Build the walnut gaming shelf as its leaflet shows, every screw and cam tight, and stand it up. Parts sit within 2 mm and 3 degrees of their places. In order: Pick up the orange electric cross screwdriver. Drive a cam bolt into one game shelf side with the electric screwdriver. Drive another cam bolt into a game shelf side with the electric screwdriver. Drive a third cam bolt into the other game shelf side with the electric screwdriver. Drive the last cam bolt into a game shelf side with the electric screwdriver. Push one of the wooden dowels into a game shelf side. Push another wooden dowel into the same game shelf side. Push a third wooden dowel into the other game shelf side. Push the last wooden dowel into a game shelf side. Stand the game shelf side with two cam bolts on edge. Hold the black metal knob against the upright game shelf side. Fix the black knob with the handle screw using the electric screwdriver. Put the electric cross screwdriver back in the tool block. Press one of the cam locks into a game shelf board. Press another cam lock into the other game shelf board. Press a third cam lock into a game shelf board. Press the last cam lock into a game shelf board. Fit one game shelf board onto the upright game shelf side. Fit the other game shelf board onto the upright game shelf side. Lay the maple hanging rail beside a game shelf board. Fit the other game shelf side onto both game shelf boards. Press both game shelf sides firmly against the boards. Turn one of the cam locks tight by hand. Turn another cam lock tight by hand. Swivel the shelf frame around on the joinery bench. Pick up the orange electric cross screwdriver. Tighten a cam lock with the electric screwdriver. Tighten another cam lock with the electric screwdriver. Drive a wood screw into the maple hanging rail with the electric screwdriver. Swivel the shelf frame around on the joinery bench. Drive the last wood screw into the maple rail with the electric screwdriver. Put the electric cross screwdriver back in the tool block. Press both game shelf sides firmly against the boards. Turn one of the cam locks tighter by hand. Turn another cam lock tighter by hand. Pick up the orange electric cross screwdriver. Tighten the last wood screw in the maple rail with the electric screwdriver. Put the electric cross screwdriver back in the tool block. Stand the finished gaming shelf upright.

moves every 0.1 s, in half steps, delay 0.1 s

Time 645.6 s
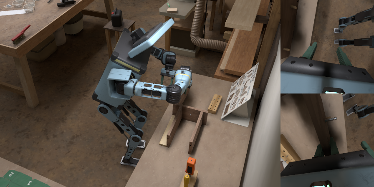C542 R566859644500600500411500546018e539793573 L534861672484593466409500542066e531847757

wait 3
R500488500
R500472498500502500500
R508452492504510501500
R517438482510520500500
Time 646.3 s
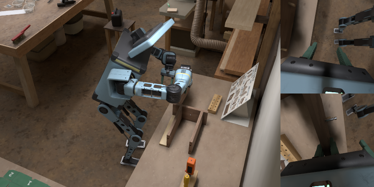C542 R567854643500600501413499548018e538790572 L535861672484593466409500542066e531847757

R528428462520538503500e481474446
R535424443527554507500e469476424
R530420431534560511500
R516420426536556513500
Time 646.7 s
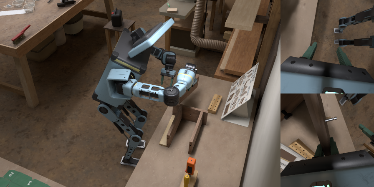C542 R573838632499598521436483575018e532786556 L535862672484593466409500542066e531847757

R508418419534548511500
R499422411533540510500
R494432400524534504500e424488415
R494442391511530497500
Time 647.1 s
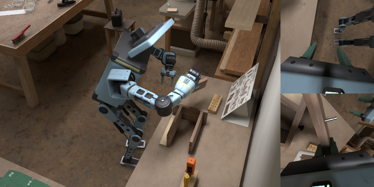C542 R573822612503590543465461585018e517785536 L535861671484593466409500542066e531847757

R492456385500526492500
R491472378490524489500
R493484370480522489500
R491492370474522489500e435488463
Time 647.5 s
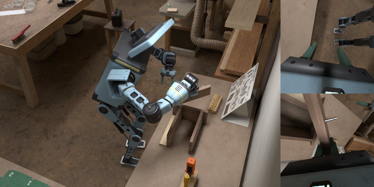C542 R572815585518592535479469593018e500783524 L534861671484593466409500542066e531847757

R488500367469524490500e434486467
R484504366465524491500e437490472
R479510367464524495500e444498478
R475516370464524497500e449504481
